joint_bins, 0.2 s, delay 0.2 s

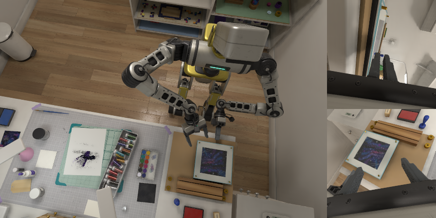R joints 120 28 -128 126 44 -39 -92, 443 -17 198, 56 43 -71, 61 -79 -1, 88. L joints 34 39 -101 118 -55 -92 14, 387 120 53, 99 1 -12, 12 0 99, 9. Torso joints 378. Base. Camera 609 -184 1145, -30 -4 -95, -18 98 1

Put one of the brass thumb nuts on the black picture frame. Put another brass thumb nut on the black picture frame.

114 123 138 93 201 106 58 134 146 135 155 141 209 131 106 22 128 128 128 128
